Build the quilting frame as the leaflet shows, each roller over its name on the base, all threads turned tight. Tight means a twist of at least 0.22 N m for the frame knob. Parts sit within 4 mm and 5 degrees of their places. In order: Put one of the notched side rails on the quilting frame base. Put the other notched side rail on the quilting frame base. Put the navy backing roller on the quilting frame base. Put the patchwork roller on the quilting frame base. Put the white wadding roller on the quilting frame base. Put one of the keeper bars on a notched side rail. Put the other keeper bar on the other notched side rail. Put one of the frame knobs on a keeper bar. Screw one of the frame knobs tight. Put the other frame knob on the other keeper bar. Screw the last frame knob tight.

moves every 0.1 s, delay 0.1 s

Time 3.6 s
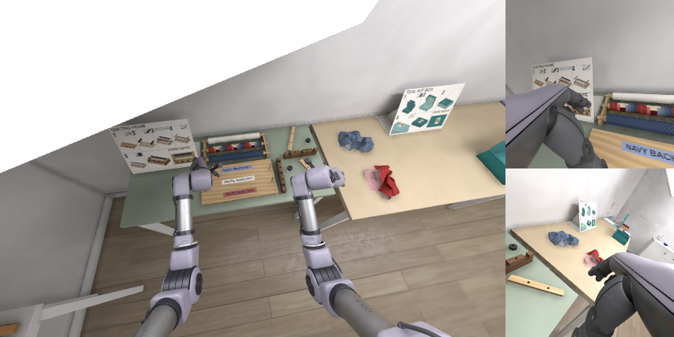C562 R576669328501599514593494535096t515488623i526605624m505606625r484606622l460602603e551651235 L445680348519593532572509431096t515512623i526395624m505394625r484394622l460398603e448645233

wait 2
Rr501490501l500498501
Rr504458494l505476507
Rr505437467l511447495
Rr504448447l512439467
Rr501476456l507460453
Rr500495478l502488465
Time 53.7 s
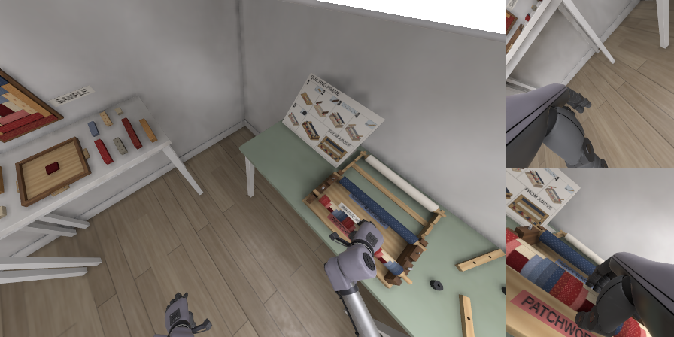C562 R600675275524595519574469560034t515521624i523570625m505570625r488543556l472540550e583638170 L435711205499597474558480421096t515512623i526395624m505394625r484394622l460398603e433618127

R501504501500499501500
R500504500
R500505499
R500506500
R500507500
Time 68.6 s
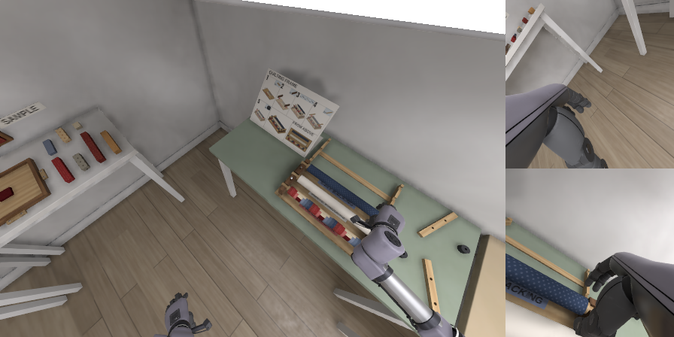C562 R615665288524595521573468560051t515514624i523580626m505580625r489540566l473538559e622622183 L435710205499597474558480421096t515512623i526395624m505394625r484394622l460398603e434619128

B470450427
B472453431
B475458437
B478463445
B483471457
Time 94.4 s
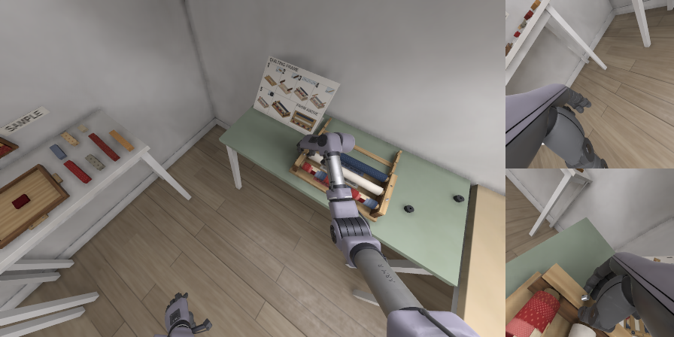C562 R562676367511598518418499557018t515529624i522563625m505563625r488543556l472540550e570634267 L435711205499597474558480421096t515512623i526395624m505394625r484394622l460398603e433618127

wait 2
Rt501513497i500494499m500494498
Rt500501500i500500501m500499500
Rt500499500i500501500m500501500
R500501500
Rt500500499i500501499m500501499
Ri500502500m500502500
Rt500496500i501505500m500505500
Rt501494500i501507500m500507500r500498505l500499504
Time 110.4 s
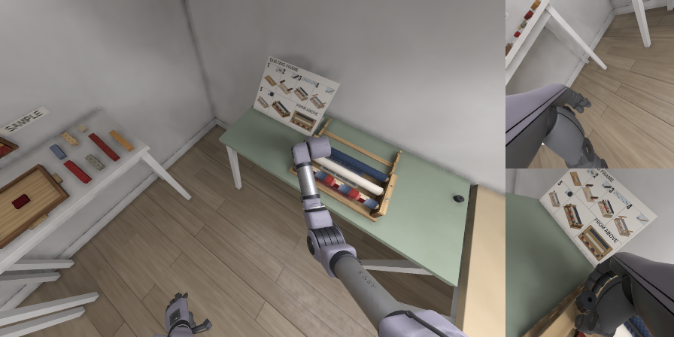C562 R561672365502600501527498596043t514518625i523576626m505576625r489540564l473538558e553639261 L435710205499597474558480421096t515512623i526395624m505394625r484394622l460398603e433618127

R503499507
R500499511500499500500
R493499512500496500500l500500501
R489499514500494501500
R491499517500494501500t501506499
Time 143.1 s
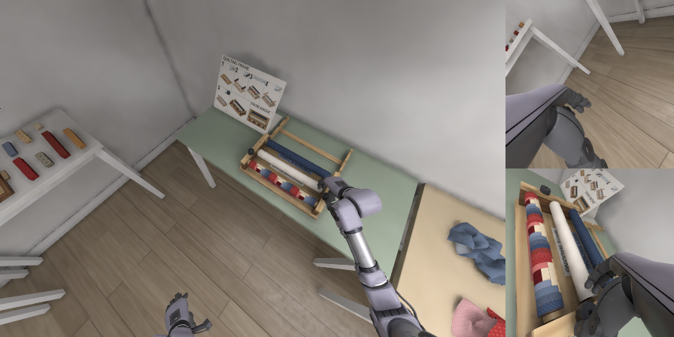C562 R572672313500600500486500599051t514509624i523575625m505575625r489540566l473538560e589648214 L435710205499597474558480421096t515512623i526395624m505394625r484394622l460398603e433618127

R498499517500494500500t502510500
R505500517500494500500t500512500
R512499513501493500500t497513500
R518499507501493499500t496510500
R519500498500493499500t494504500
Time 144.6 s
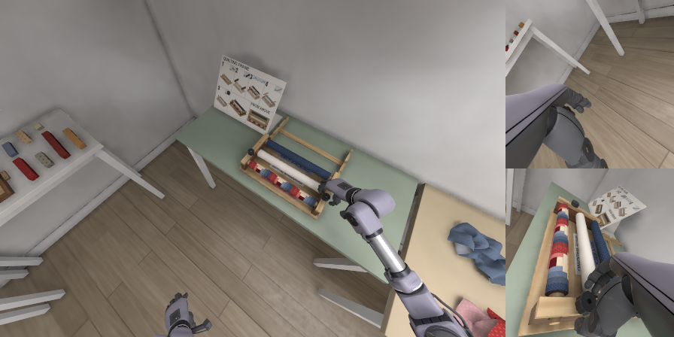C562 R576672309500600500459500591044t514516624i523575625m505575625r489540566l473538560e611635210 L435711205499597474558480421096t515512623i526395624m505394625r484394622l460398603e433618127

hold
R500500501
R499500505
R496500507500499500500
R490499506500496500500
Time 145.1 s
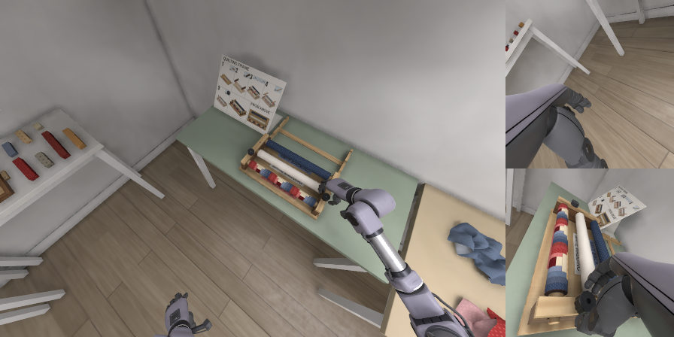C562 R576672310500600500459500591042t514518624i523575625m505575625r489540566l473538560e610636211 L435710205499597474558480421096t515512623i526395624m505394625r484394622l460398603e433618127

R484500503500493500500
R482500505500491500500t502505499
R483500510500490500500t503508499
R489499515500491500500t502510499
R496499517500491500500t499512499
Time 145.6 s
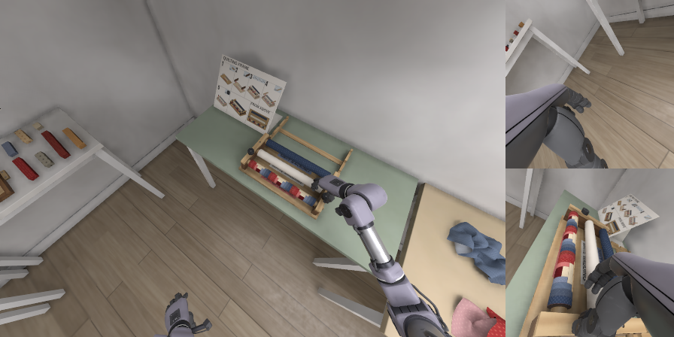C562 R569673313500600499448501585049t517511625i523575625m505575625r489540566l473538560e601642216 L435710205499597474558480421096t515512623i526395624m505394625r484394622l460398603e433618127

R504499517500490500500t496511499
R511499513501490500500
R516500506500491500500t494501500
R516501499500490500500t496497501
R514501492500490500500t497494501
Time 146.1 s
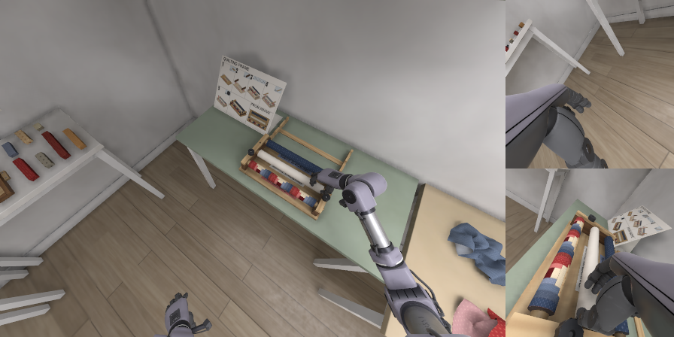C562 R572672319500600500433500574033t515527623i523575625m505575625r489540566l473538560e606638225 L435711205499597474558480421096t515512623i526395624m505394625r484394622l460398603e433618127

R511501486500491500500t498491501
R506501482500491500500t500491501
R499501480499491500500t502490501
R492501481499491500500t505492501
R487501485500491501500t507496501
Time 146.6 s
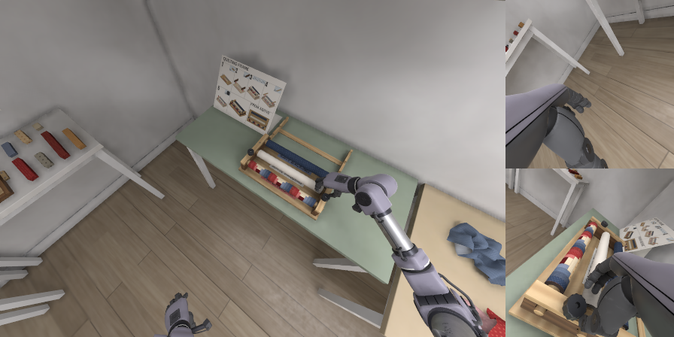C562 R575672312501600500421501561044t509516624i523575625m505575625r489540566l473538560e616631221 L435711205499597474558480421096t515512623i526395624m505394625r484394622l460398603e432618127

R483501491500491501500t507501501
R481500496499490501500t506505500
R483500504500491500500t503507500
R487500507500491500500t501508500
R494499495500490500500t498509499
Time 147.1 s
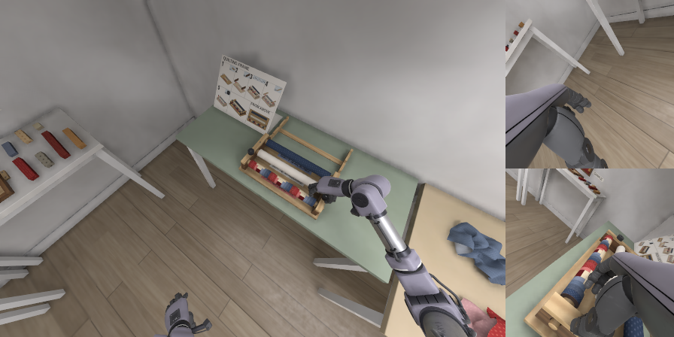C562 R567673309500600500412500547048t520512625i523575625m505575625r489540566l473538560e607637224 L435710205499597474558480421096t515512623i526395624m505394625r484394622l460398603e433618127

R504499483500490500500t496509499
R517500484500491500500t496505499
R525500494500491500500t498500500
R523501509499491500500t499498500
R517501516499491500500
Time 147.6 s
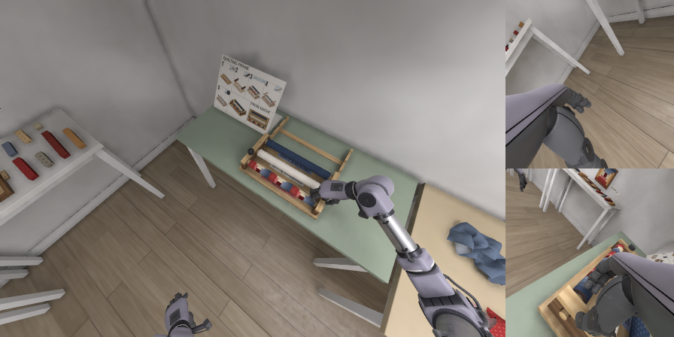C562 R573673305501600500405501531040t515521624i523575625m505575625r489540566l473538560e618628224 L435711205499597474558480421096t515512623i526395624m505394625r484394622l460398603e432618127

R508501512
R503500504500498500500t500499500
hold
hold
hold
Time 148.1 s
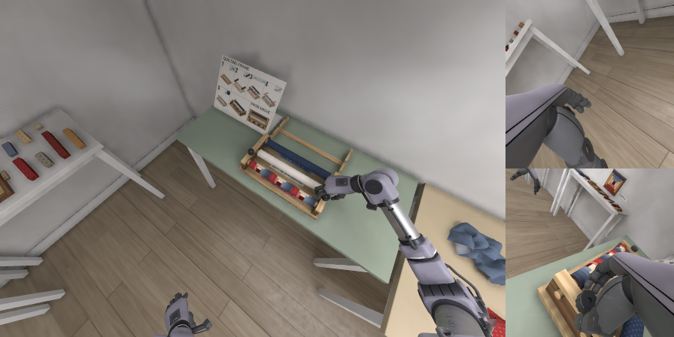C562 R576673309501600499403501524041t515519624i523575625m505575625r489540566l473538560e617628227 L435710205499597474558480421096t515512623i526395624m505394625r484394622l460398603e433618127

hold
R499501499
hold
hold
hold
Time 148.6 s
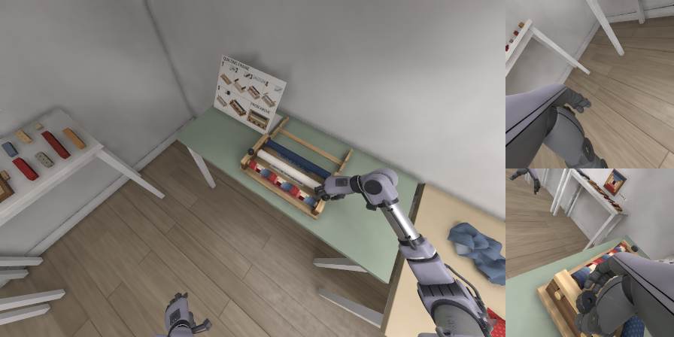C562 R576673309501600500403501524042t515519624i523575625m505575625r489540566l473538560e617628227 L435710205499597474558480421096t515512623i526395624m505394625r484394622l460398603e433618127

Rt500501500m500499500
Rt500505500i500496500m500495500
hold
Rm500495500
Rt500503500i500497500m500495500
Rt500499500i500497500m500495500
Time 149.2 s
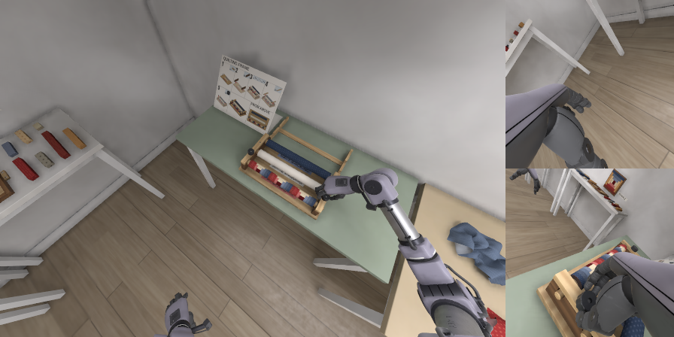C562 R576673309501600500403501524033t515523624i523571625m505570625r489540566l473538560e617628227 L435710205499597474558480421096t515512623i526395624m505394625r484394622l460398603e433618127

Ri500497500m500495500
Ri500497500m500501500
Ri500497500
Ri500497500m500501499
Ri500497500
Rt501511498i500496499m500494498r500500499l500500499
Rt501520495i499492498m500490497r500500497l500500497
Rt501516496i500494498m500493498
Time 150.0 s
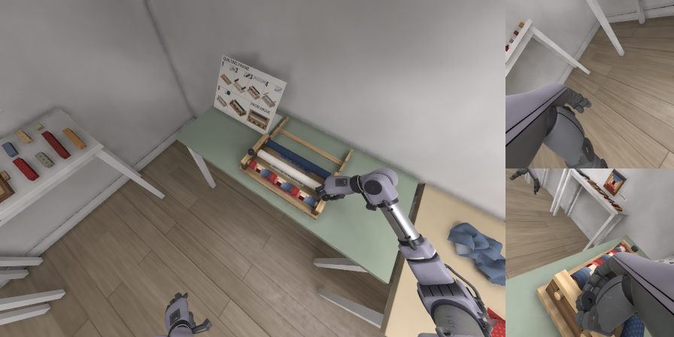C562 R576673309501600500403501524027t515524624i522566625m505566625r489540565l473538558e617628227 L435710205499597474558480421096t515512623i526395624m505394625r484394622l460398603e433618127

R500500501500503500500t501518496i499492498m500492498r500500497
R500500501500517500500t501520494i499490497m500490496r500500497l500500498
R500500501500531500500t502523494i499489497m500489496l500500498
R500500501501537500500t502526491i499488496m500487495r500500497l500500498
R500500501501538500500t503528491i499487496r500501497l500500498
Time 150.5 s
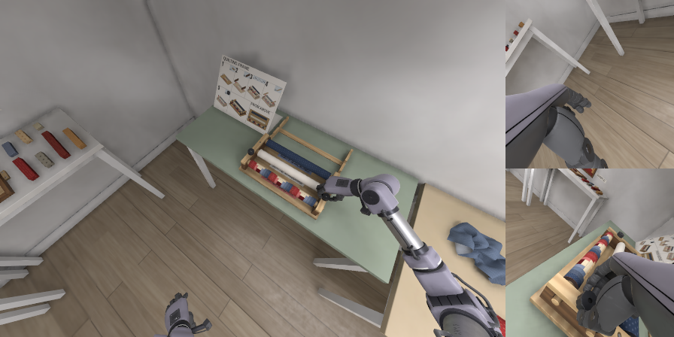C562 R576673309500600499419501558026t515525624i522565625m505566625r489540560l473538555e620627220 L435710205499597474558480421096t515512623i526395624m505394625r484394622l460398603e433618127

R500500502501539500500t503530489i499486495m500485494l500501498
R500500502501539500500t504531488i499485495m500484493r500501498l500501498
R500500502500540499500t505532488r500501498l500501498
R501500503500539499500l500501498
R501500503500539499500r500501499
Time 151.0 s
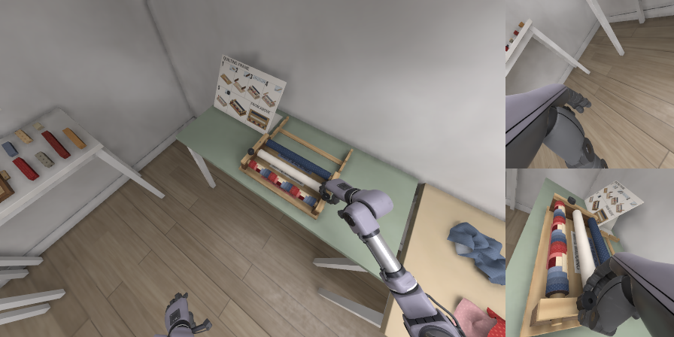C562 R576673309500600500478500597025t512525624i522564624m505566625r488542556l472539552e602642209 L435710205498597474559480421096t515512623i526395624m505394625r484394622l460398603e433618127

R502500502500539499500
R502500502500539499500
R502500502500538499500t510532488i499487496r500501500l500501500
R502500501500529498500t512533488
R503500501499520498500t514533488i499488496
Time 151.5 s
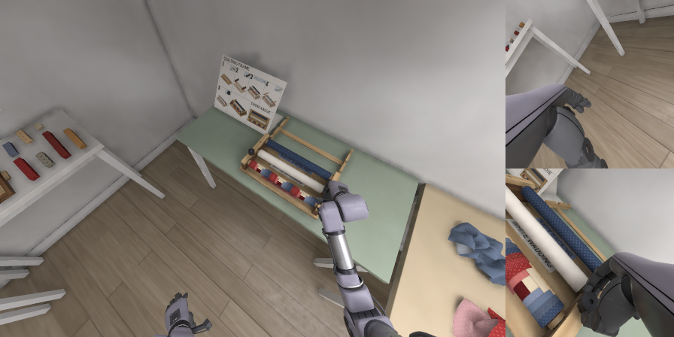C562 R576673310499600501541500591024t508525623i522563624m505566625r488543556l472540551e571653211 L435710205498597474559480421096t515512623i526395624m505394625r484394622l460398603e433618127

R502499500500494500500
Rt516533487
hold
R500500501
hold
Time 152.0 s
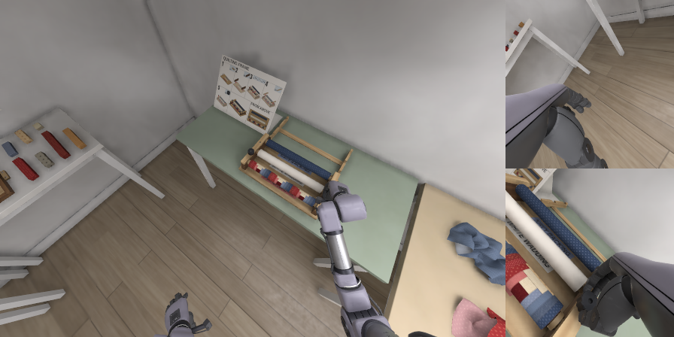C562 R576673310499600501536500593025t512525624i522564625m505566625r488543556l472540551e573652210 L435710205499597474558480421096t515512623i526395624m505394625r484394622l460398603e433618127

Rt508520494i499491497m500490496
Rt501503500i500498500m500498500
Rt500499500i500501500m500501500
hold
Rt501501500i500501500m500501500
Rt501500500i500501500m500501500
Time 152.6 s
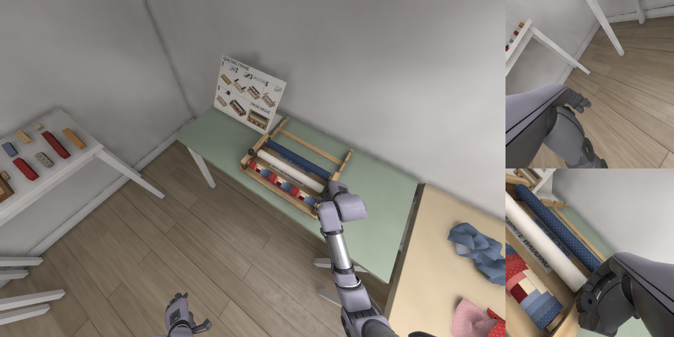C562 R576673310499600501536500593030t511522624i522566625m505567625r488543556l472540551e573652210 L435710205499597474558480421096t515512623i526395624m505394625r484394622l460398603e433618127

Rt501497500i500504500m500504500
Rt502494500i501510500m500508500r500498504l500498503
Rt503494500r500497506l501498505
Rt503498500i500505500m500504500r500497507l501498506
Rr500499506l500499505
hold
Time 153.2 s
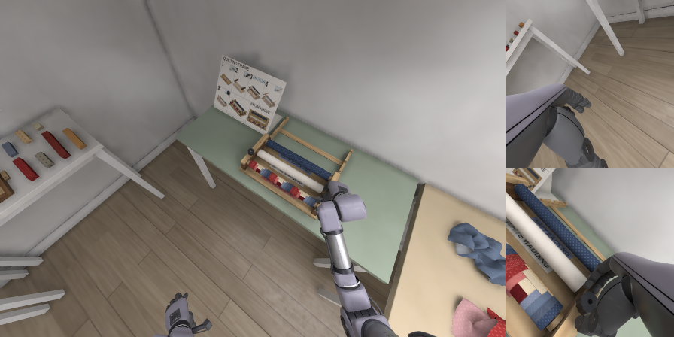C562 R576673310499600501536500593044t514517624i523575625m505575625r489540563l473538557e573652210 L435710205499597474558480421096t515512623i526395624m505394625r484394622l460398603e433618127

R500500500500492500500t500501500l500500502
R501499500500474500500r500500501
R502499499499459500500
R502499499500453500500
R500499499500460501500
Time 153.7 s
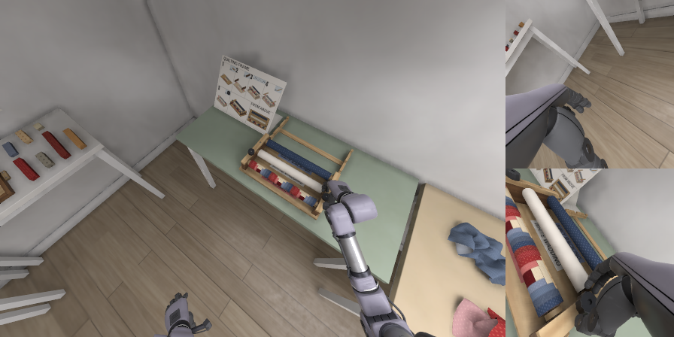C562 R576673310500600500503500600042t515518624i523575625m505575625r489540566l473538559e589648209 L435710205499597474558480421096t515512623i526395624m505394625r484394622l460398603e432618127

R499499499500477501500
hold
R498500500
hold
Rt500502500i500498500m500498500
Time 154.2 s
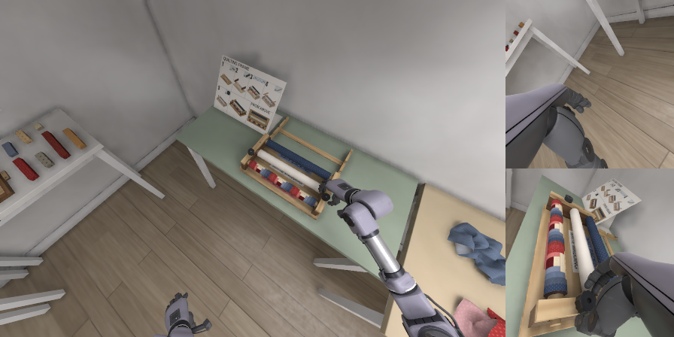C562 R576673309500600500466500594042t515518624i523575625m505575625r489540566l473538559e607638210 L435710205499597474558480421096t515512623i526395624m505394625r484394622l460398603e433618127

Rt500505500i500496500m500496500
Rm500496500
Rt500504500i500496500m500496500
Rt500503500i500496500m500496500
Rt500499500i500496500m500496500
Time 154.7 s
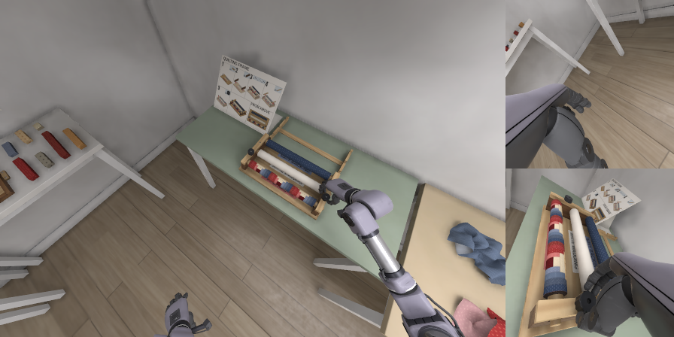C562 R576673309500600500466500594033t515522624i523571625m505570625r489540566l473538559e607638210 L435710205499597474558480421096t515512623i526395624m505394625r484394622l460398603e433618127

Ri500496500m500496500
Ri500496500m500496500
Ri500496500m500496500
Ri500501500m500501500
Rt501512498i500496499m500496498r500500499l500500499
Rt502525494i499490497m500490496r500500497l500500497
Rt504535488i499483495m500484493
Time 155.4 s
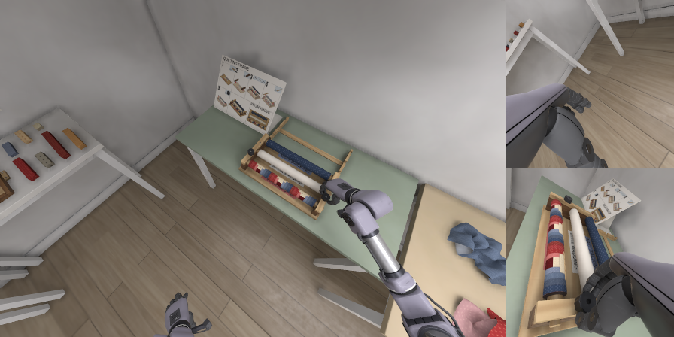C562 R576673309500600500466500594028t515523624i522566625m505566625r489540565l473538559e607638210 L435710205499597474558480421096t515512623i526395624m505394625r484394622l460398603e433618127

Ri499483494m500484493r500500497
R500500500500505500500t503533488i499482494m500483493r500500497l500500498
R500500500500519500500l500500498
R500500501500531500500r500500497l500500498
R501500501500536500500t506533487r500501497l500501498
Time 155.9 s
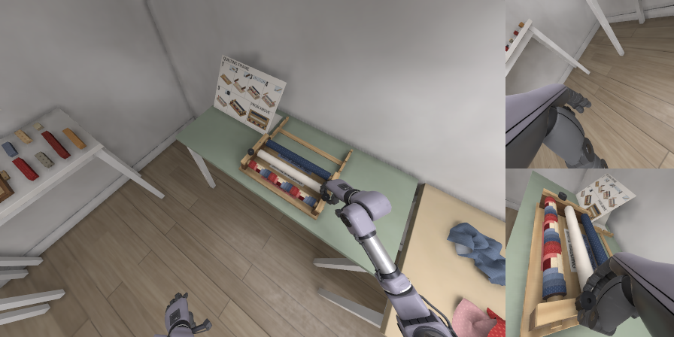C562 R576673309499600500484500599025t511525624i522564625m505565625r489540561l473538555e596644208 L435710205499597474558480421096t515512623i526395624m505394625r484394622l460398603e433618127

R502500501500534499500t511534487m500482492l500501498
R502499500500497500500
Rt517534488r500501498l500501498
hold
R497500500
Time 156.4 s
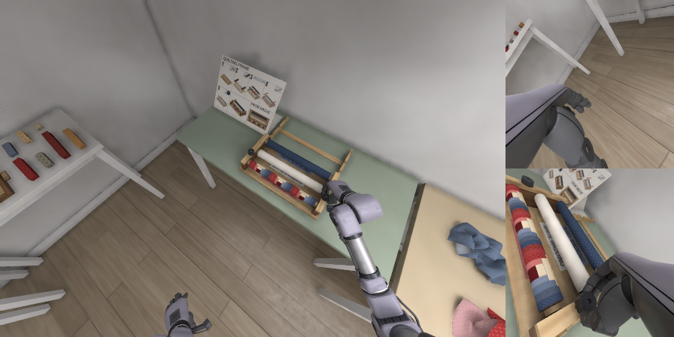C562 R576673310499600500501500600025t511525624i522565625m505564625r488541558l473539552e591647208 L435711205499597474558479421096t515512623i526395624m505394625r484394622l460398603e432618127

R498500500m500484493r500501499l500501499
R500500500500500500500
Rt512535487
hold
hold
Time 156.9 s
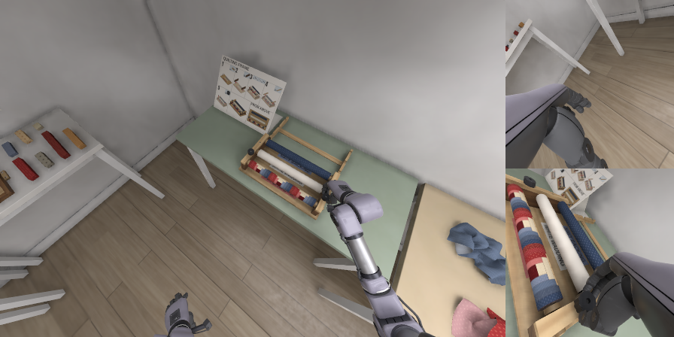C562 R576673310499600500500500600025t512524624i522565625m505564625r488542556l472540551e592646208 L435711205499597474558480421096t515512623i526395624m505394625r484394622l460398603e433618127

Rt512534488m500485494
Rt506517496i499492498m500493497
Rt499500500i500500501m500499500
Rt500499500i500501500m500501500
hold
Rt501500499i500501499m500501499
Rt501499500i500502500m500501500
Rt502496500i501505500m500505500r500500501l500500501
Rt503494500i501509500m500510500r500499505l500499504
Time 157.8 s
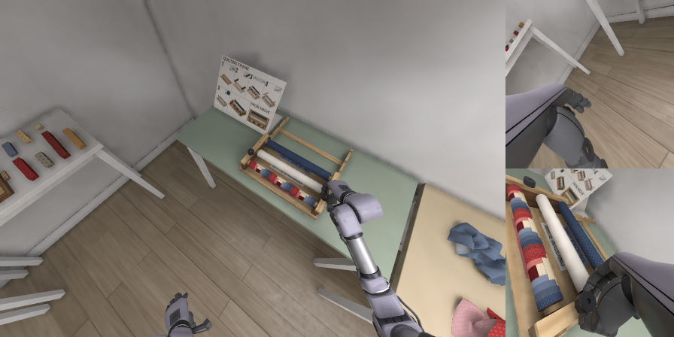C562 R576673310499600500501500600031t511521624i522568625m505567625r488542556l472540551e592646208 L435710205499597474558480421096t515512623i526395624m505394625r484394622l460398603e433618127

Rt503494500i501509500m500511500r500497506l501497505
Rt502497500m500507500r500498507l501498506
Rr500499505
Rr500500504l500500503
R499495500t501501500l500500502
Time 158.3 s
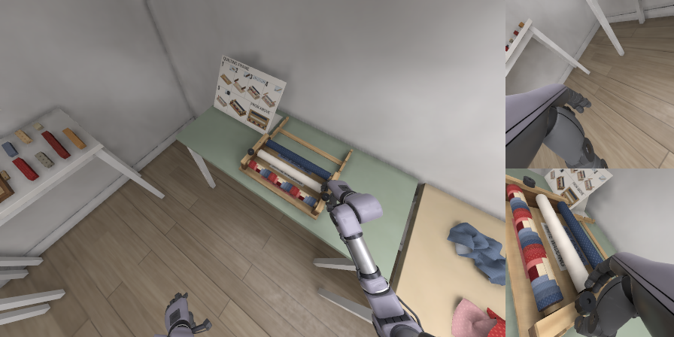C562 R576673310499600500501500600047t514516624i523577625m505577625r489540564l473538558e592646208 L435710205499597474558480421096t515512623i526395624m505394625r484394622l460398603e433618127

R498486500
R498475498
R499465494
R498463487
R496465480
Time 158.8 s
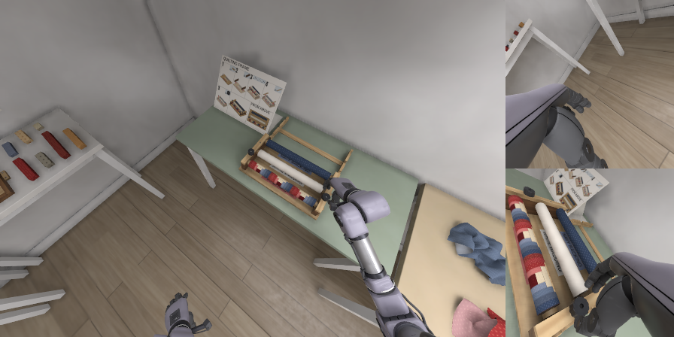C562 R575661308499600500501500600046t515516624i523577625m505577625r489540566l473538559e598644211 L435710205499597474558480421096t515512623i526395624m505394625r484394622l460398603e433618127

R495474479
R497484485
R498491491
hold
hold
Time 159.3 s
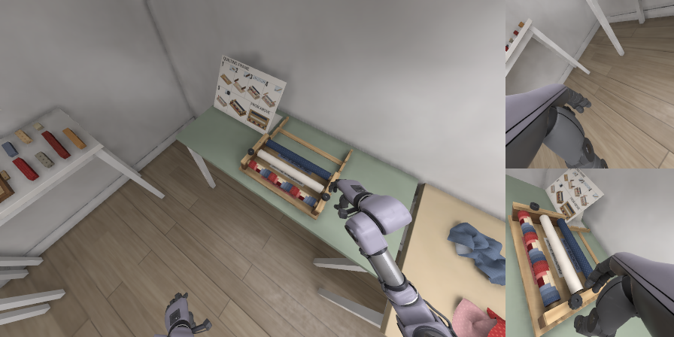C562 R574650300499600500501500600046t515516624i523577625m505577625r489540566l473538559e605640209 L435711205499597474558480421096t515512623i526395624m505394625r484394622l460398603e432618127

hold
hold
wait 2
R501499500
hold
R501500500
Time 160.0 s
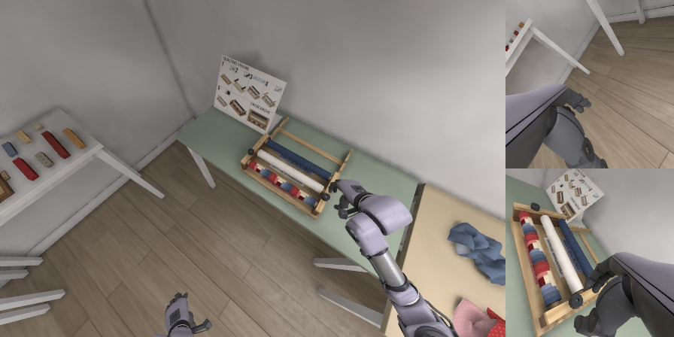C562 R574650300499600500501500600046t515516624i523577625m505577625r489540566l473538559e606639209 L435710205499597474558480421096t515512623i526395624m505394625r484394622l460398603e433618127

hold
hold
hold
hold
hold
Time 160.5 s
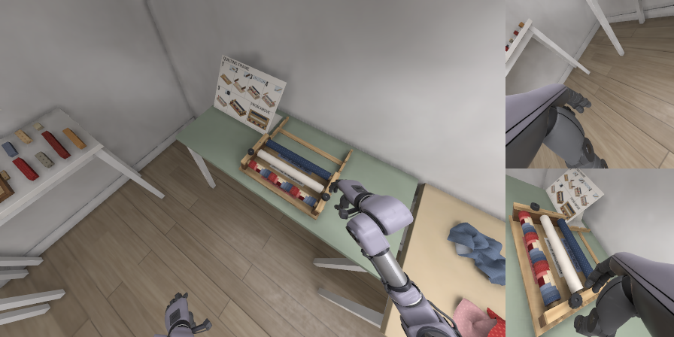C562 R574650300499600500501500600046t515516624i523577625m505577625r489540566l473538559e606639209 L435710205499597474558480421096t515512623i526395624m505394625r484394622l460398603e433618127

hold
hold
hold
hold
hold
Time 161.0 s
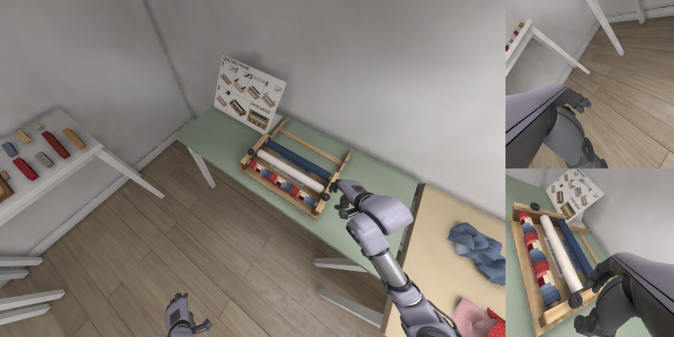C562 R574650300499600500501500600046t515516624i523577625m505577625r489540566l473538559e606639209 L435710205499597474558480421096t515512623i526395624m505394625r484394622l460398603e433618127

done
